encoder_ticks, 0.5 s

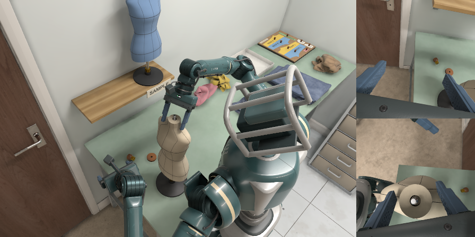R joints 107 14 -72 94 -60 79 -20, 343 101 464, -16 51 -84, 95 30 0, 70. L joints 138 111 -113 143 -103 73 27, 373 357 364, 75 -11 -65, -14 -99 0, 100. Torso joints 463. Base. Camera -131 559 1201, 47 -48 -74, -68 -73 4
3261,2204,1229,3121,1367,2949,1817,70,3622,3316,767,3673,871,2873,2358,100,463,0,0,2048

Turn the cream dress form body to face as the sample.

3416,2031,1142,2955,1361,3190,1821,70,3622,3315,767,3673,871,2873,2358,100,463,0,0,2048
